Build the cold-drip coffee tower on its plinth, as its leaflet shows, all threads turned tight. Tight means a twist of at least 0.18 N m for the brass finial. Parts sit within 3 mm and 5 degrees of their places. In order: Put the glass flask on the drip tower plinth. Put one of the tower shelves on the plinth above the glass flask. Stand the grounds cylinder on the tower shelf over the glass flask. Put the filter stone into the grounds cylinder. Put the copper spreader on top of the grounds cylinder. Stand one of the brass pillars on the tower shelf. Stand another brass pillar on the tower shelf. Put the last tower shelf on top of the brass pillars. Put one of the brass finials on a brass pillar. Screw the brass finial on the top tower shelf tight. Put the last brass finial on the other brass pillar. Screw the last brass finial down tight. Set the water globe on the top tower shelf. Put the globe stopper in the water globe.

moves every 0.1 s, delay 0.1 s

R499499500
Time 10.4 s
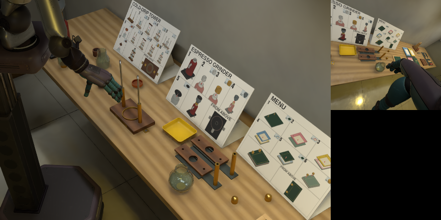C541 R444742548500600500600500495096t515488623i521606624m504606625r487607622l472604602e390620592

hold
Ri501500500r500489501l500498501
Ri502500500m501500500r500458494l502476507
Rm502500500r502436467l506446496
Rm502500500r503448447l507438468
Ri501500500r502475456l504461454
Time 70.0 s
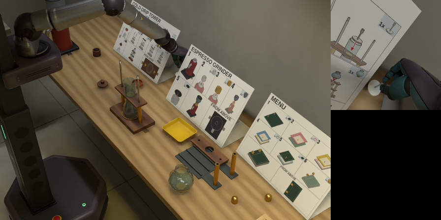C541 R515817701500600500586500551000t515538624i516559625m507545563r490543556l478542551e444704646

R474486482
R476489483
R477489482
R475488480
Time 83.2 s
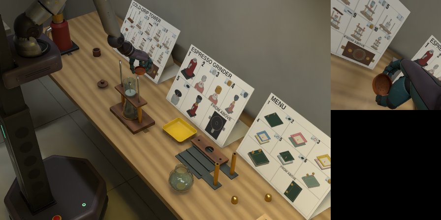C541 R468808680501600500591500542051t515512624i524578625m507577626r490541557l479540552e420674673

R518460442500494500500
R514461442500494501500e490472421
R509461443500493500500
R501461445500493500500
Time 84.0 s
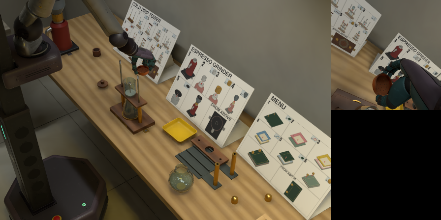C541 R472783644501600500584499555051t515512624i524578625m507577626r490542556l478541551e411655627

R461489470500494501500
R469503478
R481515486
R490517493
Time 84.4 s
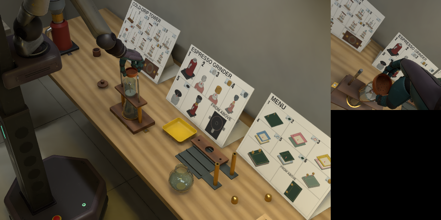C541 R461779634501600500580500560051t515512624i524578625m507577626r490542556l478541551e401649623

hold
R498505500
hold
hold
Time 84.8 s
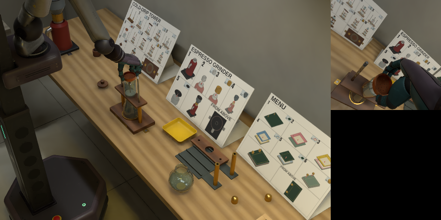C541 R459783633500600500580500560051t515512624i524578625m507577626r490542556l478541551e404651621

hold
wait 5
R499502501499499499500
R498504501498499498500
R498507501
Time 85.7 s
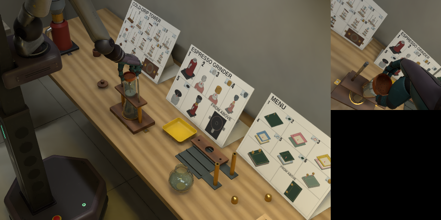C541 R459783633500600500580500560051t515512624i524578625m507577626r490542556l478541551e404651621

R498509500
R499510500500500499500
R499510500
R499507500
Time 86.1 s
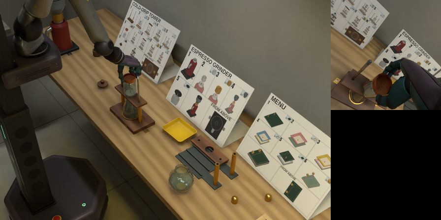C541 R459786633502600498580500561051t515512624i524578625m507577626r490542556l478541551e407653621

hold
hold
hold
Rt501511499i499494499m500494498r500501500l500501500
R499499500t500504500i500498500m500498500
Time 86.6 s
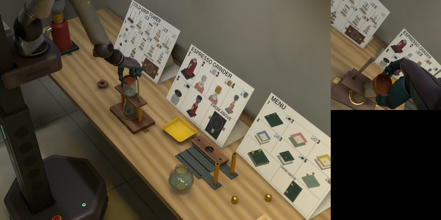C541 R459788633502600498580499560052t515511624i524578625m507577626r490543556l478542551e408654620

Rt500499500i500501500m500501500r500499500l500499500
Rt500497500i500503500m500503500r500499500l500499500
Rt500495500i500505500m500505500
Rt500491500i500511500m500513500r500500503l500500503
Rt500494500i500509500m500510500r500499503l501499503
Rt500498500r500499507l501499506
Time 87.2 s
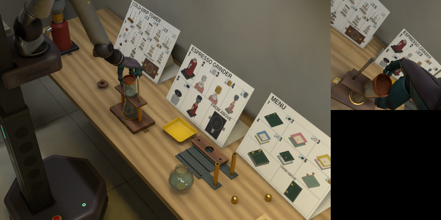C541 R459788633502600498580499560067t515504624i524587626m507586626r490541558l478541553e408654620

Ri500501500
R499493499t500502500
R499483499t500501500r500500502l500500502
R500468499500501500500r500500502
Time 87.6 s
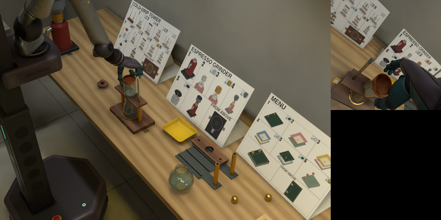C541 R459787633502600498580499561071t515504624i524589625m507590626r490540564l479540558e408654620

R500454498500503500500r500500502
R501446497500505500500l500500501
R501446496500506500500
R502453496500506500500
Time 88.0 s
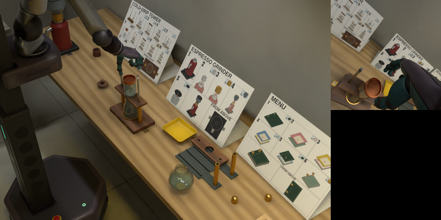C541 R460772632502600498582499558070t515504624i524589626m507590626r490540566l478539559e396646625

R502463497500505500500
R501475498500504500500
hold
hold
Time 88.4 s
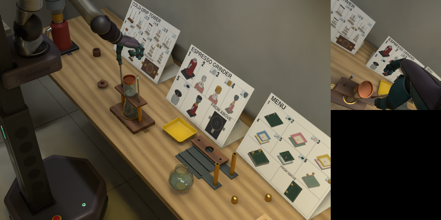C541 R460760632503600498585499553070t515504624i524589626m507590626r490540566l478539559e384641630

hold
hold
hold
B500496500
B499489500
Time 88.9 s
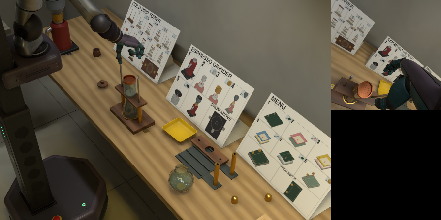C541 R460760632502600498585499553070t515504624i524589626m507590626r490540566l478539559e383641630

B498480500
B497471500
B497463500
B497457500
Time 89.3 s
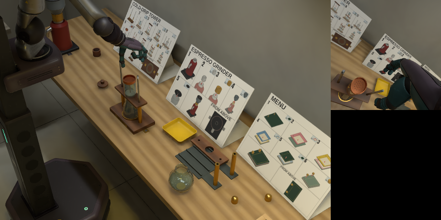C541 R465760624503600498585499553070t515504624i524589626m507590626r490540566l478539559e387641624

B496451500
B495445501
B495439501
B495435500
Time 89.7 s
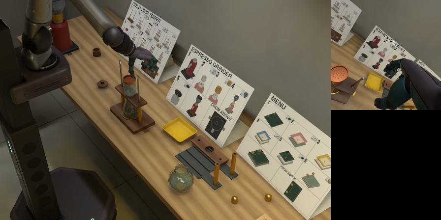C541 R476760606503600498585499553070t515504624i524589626m507590626r490540566l478539559e398641607

B494432500
B494429500
B494427500
B494427500
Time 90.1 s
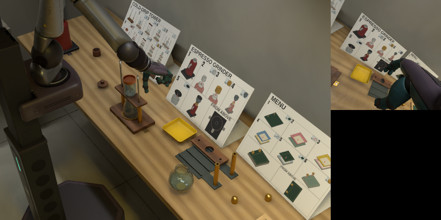C541 R492760580503600498585499553070t515504624i524589626m507590626r490540566l478539559e413641582

B494428500
B494429500
R499499500 B494431501
B494435501
